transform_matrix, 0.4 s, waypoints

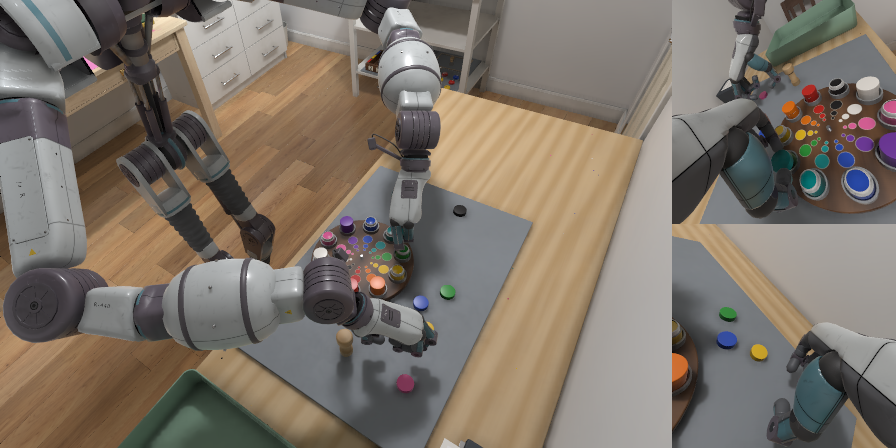R 779 -167 50, 0 0 -100, 92 40 0, 28, tips 24 25 133, 25 92 135, 8 55 93. L 662 70 72, 1 0 -100, -43 90 -1, 16, tips 24 -33 133, 26 -83 135, 9 -56 78. Base. Camera 930 -487 846, -42 50 -76, 82 56 -8
right matrix: -0.403 0.915 0.000 0.779 0.915 0.403 -0.004 -0.167 -0.004 -0.002 -1.000 0.050; gripper: 0.028; thumb: 0.024 0.025 0.133; index: 0.025 0.092 0.135; middle: 0.008 0.055 0.093
left matrix: -0.902 -0.431 0.014 0.662 -0.431 0.902 -0.001 0.070 -0.012 -0.007 -1.000 0.072; gripper: 0.016; thumb: 0.024 -0.033 0.133; index: 0.026 -0.083 0.135; middle: 0.009 -0.056 0.078
base: 0.000 0.000 0.000

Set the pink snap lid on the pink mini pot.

right matrix: -0.570 0.822 0.009 0.826 0.822 0.570 -0.002 -0.212 -0.007 0.007 -1.000 0.021; thumb: 0.024 0.024 0.133; middle: 0.009 0.055 0.093
left matrix: -0.903 -0.429 0.003 0.629 -0.429 0.903 -0.002 0.088 -0.002 -0.003 -1.000 0.067; gripper: 0.000; thumb: 0.024 -0.035 0.132; index: 0.026 -0.079 0.133
